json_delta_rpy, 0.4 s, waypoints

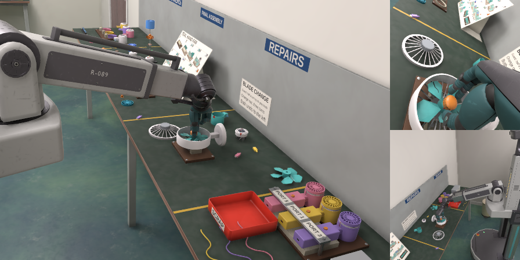R 661 90 85, -2 0 -100, 65 76 -1, 28, tips 15 26 122, 24 69 123, 6 70 123, -8 30 75, -18 31 65. Base. Camera -156 -884 712, 58 69 -44, 78 -62 7

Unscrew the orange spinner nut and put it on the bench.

{"arm": {"position": {"x": -1.1, "y": 0.4, "z": 1.1}, "rotation": {"roll": -0.5, "pitch": -0.9, "yaw": -42.1}, "thumb": {"thumb_x": 0.1, "thumb_y": 0.1, "thumb_z": 0.0}, "index": {"index_x": 0.0, "index_y": 1.0, "index_z": 0.0}, "middle": {"middle_x": 0.0, "middle_y": -0.2, "middle_z": -0.8}, "ring": {"ring_x": -1.0, "ring_y": 1.9, "ring_z": 2.6}, "little": {"little_x": 0.0, "little_y": 1.0, "little_z": 5.4}}, "base": {"forward": -0.1, "left": 0.0, "turn_left": 0.0}}
